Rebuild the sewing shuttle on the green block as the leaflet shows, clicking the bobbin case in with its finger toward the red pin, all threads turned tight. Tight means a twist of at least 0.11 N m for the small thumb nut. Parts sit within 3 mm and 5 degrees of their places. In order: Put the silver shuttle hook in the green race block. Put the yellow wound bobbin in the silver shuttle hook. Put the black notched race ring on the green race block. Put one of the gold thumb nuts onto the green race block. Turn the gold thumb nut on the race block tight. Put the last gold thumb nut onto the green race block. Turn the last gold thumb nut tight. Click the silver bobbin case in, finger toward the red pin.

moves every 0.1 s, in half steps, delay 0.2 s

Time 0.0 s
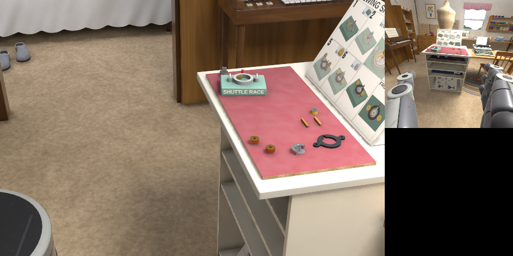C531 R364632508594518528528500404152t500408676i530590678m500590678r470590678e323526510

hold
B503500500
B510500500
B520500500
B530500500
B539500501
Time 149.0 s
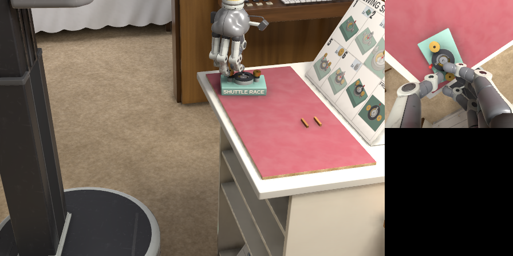C531 R525657604500600500460500409028t500475676i530496667m500526678r470496667e466564680

R497500499500396500500
R497502499500402500500
R499504498502412499500e492546494
R499506498502428499500e496530495
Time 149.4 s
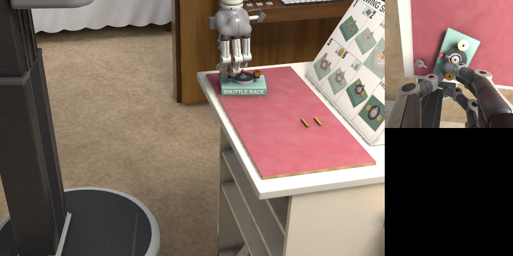C531 R525657604500600500538499407028t500475676i530496667m500526678r470496667e463575681

R500504500500460500500
hold
hold
hold
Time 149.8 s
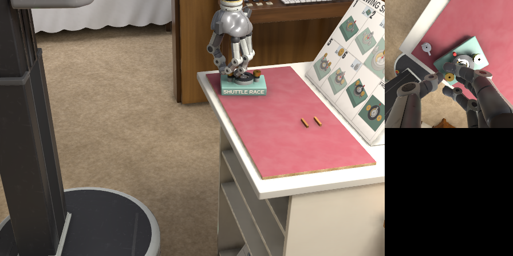C531 R524658604501600500579500439028t500475676i530496667m500526678r470496667e462581680

R499500498t500506500m500495501
Rm500491498
Rm500490497
Rm500490497
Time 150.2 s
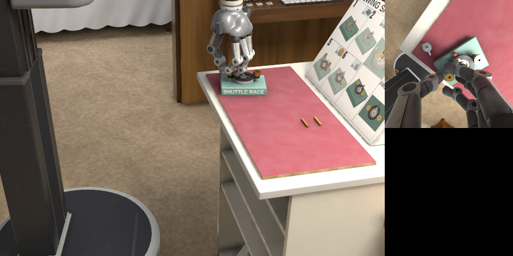C531 R524658604501600500579500439023t500478676i530496667m500524679r470496667e462581680

Rt500504500m500490497
Rt500506499
Rt500507498
Rt500508497
Rt500509497m500490496
Rt500509496
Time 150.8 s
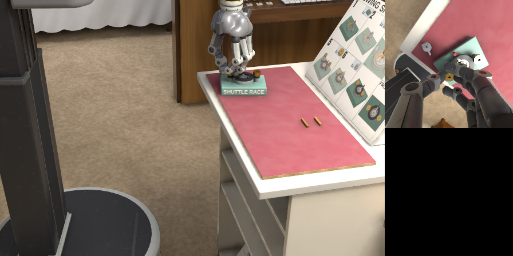C531 R524658604500600500579500439017t500480677i530496667m500521678r470496667e462581680

hold
hold
R502498499500546500500
R503498501500592500500
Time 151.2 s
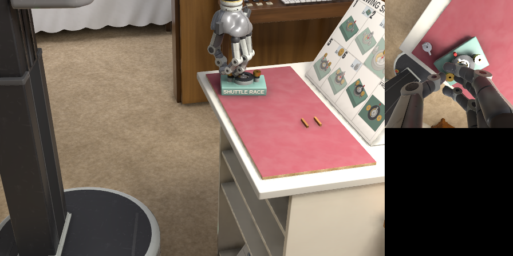C531 R524658604500600500579500439016t500481676i530496667m500521678r470496667e462581680

R503498501500608500500
R502498499500608500500e513448500
R502498499500606500500
R504498499500604500500e511458496
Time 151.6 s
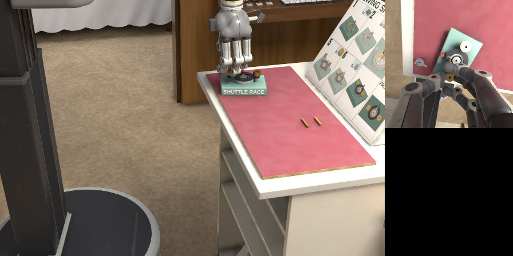C531 R525658604500600500524500403016t500482676i530496667m500521678r470496667e464572681

R502498499500602500500
R502498499498602501500
R501498497498602501500e510458492
R501498497500602500500e511462490
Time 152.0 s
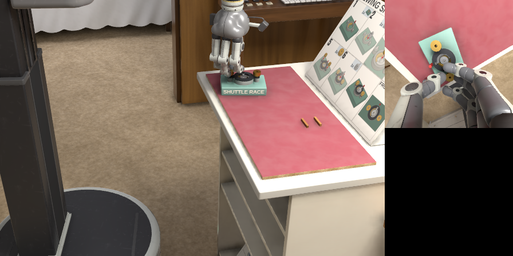C531 R525658604500600500447500415016t500481676i530496667m500521678r470496667e467562680

R501498497500602500500
R501498497500600500500e511468488
R499498498500600500500
R499498498500598500500e506470492
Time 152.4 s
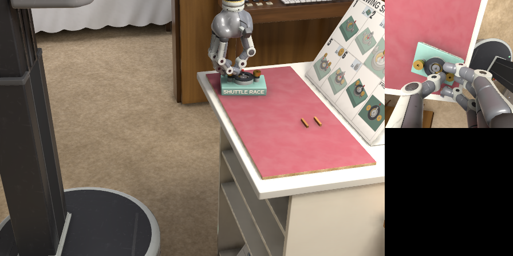C531 R526658604500600500402500479016t500482675i530496667m500522678r470496667e470552677

R499498498500598500500
R499498498500598500500e507474489
R499498498501598502500
R499498498501598502500
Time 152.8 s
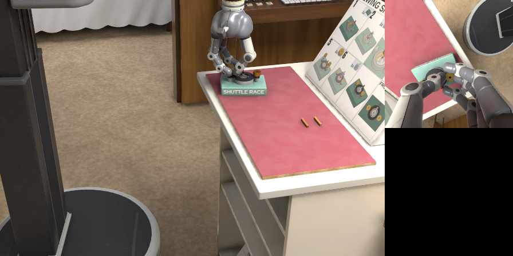C531 R525658603500600500415500553016t500482675i530496667m500522678r470496667e472546675

R497498499500598500500
R497498499498598501500e518430458
R497498499500596500500e526400432
R498498501500594500500e517424444
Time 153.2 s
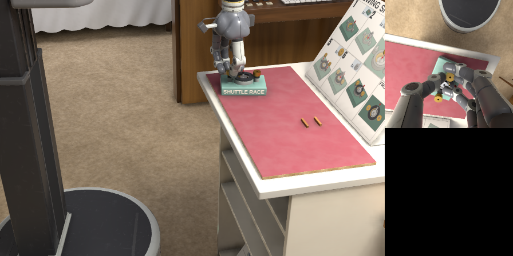C531 R525658603500600500475500597016t500482675i530496667m500522678r470496667e474539671

R498498501500594500500
R499496503500594500500
R501498502500594500500
R501498502500594500500e500498500
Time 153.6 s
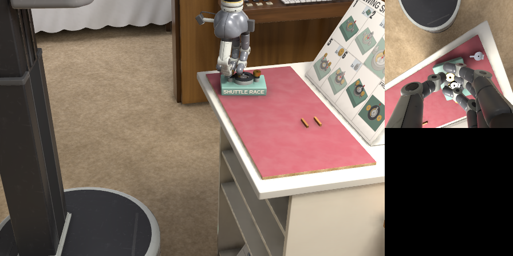C531 R524658603500600500547500588016t500482675i530496667m500522678r470496667e478523661

R501498502500594500500
R501498502500594500500
R501498502502594499500e499496498
R501498502502594499500
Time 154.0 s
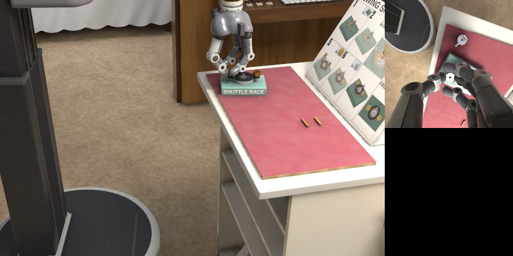C531 R524658603500600500594500534016t500482675i530496667m500522678r470496667e478522660

R501498502500594500500
R503498501500588500500
R502498499500552500500
R502498499500516500500
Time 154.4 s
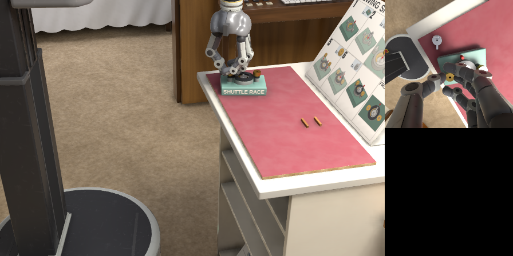C531 R524658604500600500593500463016t500482675i530496667m500521678r470496667e478521659

hold
hold
Rt500492500m500505500
Rt500492499
Rm500505499
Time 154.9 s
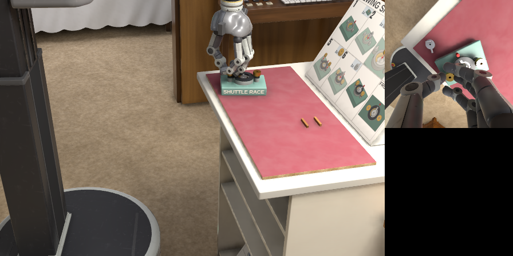C531 R524658604500600500586500449017t500481675i530496667m500521678r470496667e478521659

Rt500495500m500504500
Rt500499501m500501501
Rt500501501m500500501
hold
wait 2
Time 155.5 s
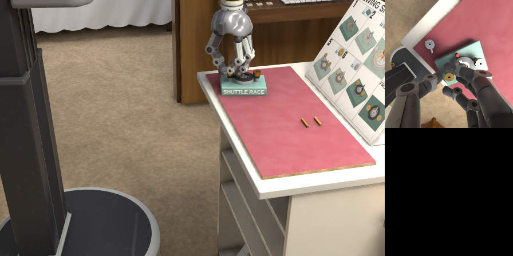C531 R525658604500600500586500450029t500475676i530496667m500527678r470496667e478521659

R497498499500460500500e497504505
R496494499500420500500
R497496499500406500500
R499498498500406500500e499504504
R499500498500406500500
